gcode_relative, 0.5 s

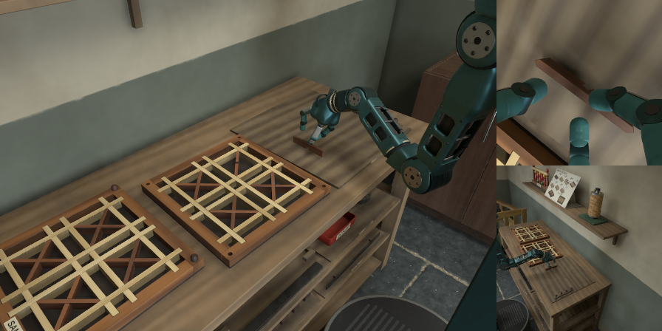R 515 -93 67, 37 0 -93, -93 2 -37, 36, tips 0 -41 152, 16 9 153, -17 10 153. Base. Camera -98 803 745, 57 -56 -60, -70 -71 0

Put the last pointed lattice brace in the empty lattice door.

G91 G1 X-0.6 Y0.0 Z-17.7 A0.0 B0.0 C0.0 S34.7
